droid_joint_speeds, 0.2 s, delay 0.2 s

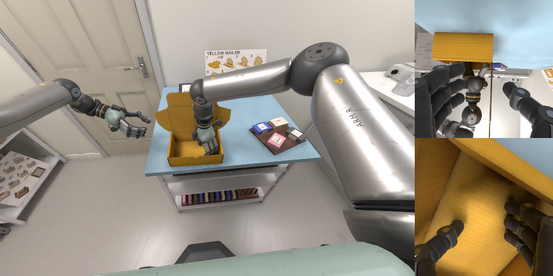R joints 108 9 -120 85 -65 20 -46, 559 -37 21, 0 -1 -100, -84 -54 1, 53, tips 0 -36 145, 23 35 147, 0 34 147, -23 35 147. L joints 95 44 -107 59 -60 69 -67, 623 225 127, -11 -87 -48, 99 -13 1, 50, tips 0 35 145, 23 -33 146, 0 -33 146, -23 -33 146. Torso joints 682. Base. Head -6 47. Camera 131 -6 549, 68 -7 -73, -10 -99 0

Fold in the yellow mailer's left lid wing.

[0.00, 0.00, 0.00, 0.00, 0.00, 0.00, 0.00, 0.58, 0.000, 0.000, 0.000, 0.000, 0.000, 0.000, 0.000, 0.000, 0.000, 0.000, 0.000, 0.000, -0.30, -0.14, 0.36, -0.47, 0.04, 0.10, 0.42, 0.59, 0.000, 0.007, 0.001, 0.000, -0.010, 0.001, 0.000, -0.009, 0.000, 0.000, -0.009, 0.000, 0.000, 0.000, 0.000, 0.00, 0.00, 0.00]
